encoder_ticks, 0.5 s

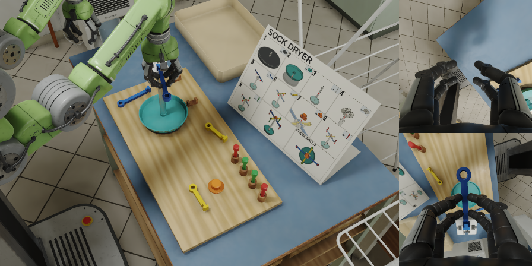R joints -21 -10 87 38 116 153 -28, 489 -41 270, 0 1 -100, -96 27 0, 7, tips 18 -12 146, 18 11 146, -18 11 146, -18 -12 146. L joints 30 -25 60 78 120 147 -125, 383 374 152, 0 0 -100, 82 -58 0, 31, tips 19 24 147, 18 -24 147, -18 -24 147, -18 24 147. Torso joints 847. Base. Camera 190 -810 1108, 29 53 -80, 88 -47 0
1812,1933,3042,2479,3367,3789,1732,7,18,-12,146,18,11,146,-18,11,146,-18,-12,146,2393,1763,2726,2932,3418,3724,624,31,19,24,147,18,-24,147,-18,-24,147,-18,24,147,847,0,0,2048

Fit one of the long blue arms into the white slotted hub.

1811,1927,3008,2511,3385,3767,1752,0,18,-4,143,18,-1,141,-18,-2,141,-18,2,141,2393,1763,2726,2932,3418,3724,624,31,19,23,147,18,-23,146,-18,-25,148,-18,24,147,847,0,0,2048
